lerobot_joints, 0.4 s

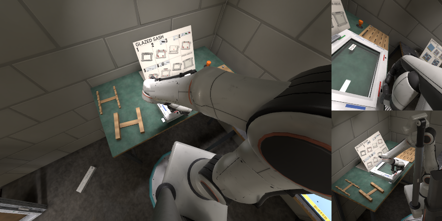R joints -57 2 132 -61 80 114, 362 213 74, 3 0 -100, 55 -84 2, 0, tips 24 50 155, 27 79 157, 9 62 91, -14 59 82, -31 58 74. Torso joints 470. Base. Camera 2 178 698, 46 15 -87, 32 -95 0
{"j1.pos": -56.9, "j2.pos": 2.4, "j3.pos": 132.1, "j4.pos": -60.8, "j5.pos": 79.6, "j6.pos": 113.8, "grip.pos": 0, "thumb_x.pos": 24.3, "thumb_y.pos": 49.5, "thumb_z.pos": 154.8, "index_x.pos": 26.7, "index_y.pos": 79.0, "index_z.pos": 156.9, "middle_x.pos": 9.4, "middle_y.pos": 62.5, "middle_z.pos": 91.4, "ring_x.pos": -14.4, "ring_y.pos": 59.3, "ring_z.pos": 82.2, "little_x.pos": -30.8, "little_y.pos": 58.5, "little_z.pos": 74.2, "t1.pos": 469.7, "forward.pos": 0.0, "left.pos": 0.0, "turn_left.pos": 0.0}

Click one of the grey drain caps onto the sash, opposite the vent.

{"j1.pos": -57.7, "j2.pos": 3.3, "j3.pos": 132.4, "j4.pos": -59.0, "j5.pos": 78.3, "j6.pos": 114.5, "grip.pos": 0, "thumb_x.pos": 25.0, "thumb_y.pos": 54.3, "thumb_z.pos": 152.8, "index_x.pos": 26.7, "index_y.pos": 75.6, "index_z.pos": 155.3, "middle_x.pos": 9.3, "middle_y.pos": 62.3, "middle_z.pos": 92.0, "ring_x.pos": -14.6, "ring_y.pos": 59.7, "ring_z.pos": 82.2, "little_x.pos": -29.9, "little_y.pos": 58.1, "little_z.pos": 74.4, "t1.pos": 469.8, "forward.pos": 0.1, "left.pos": -0.1, "turn_left.pos": 0.0}
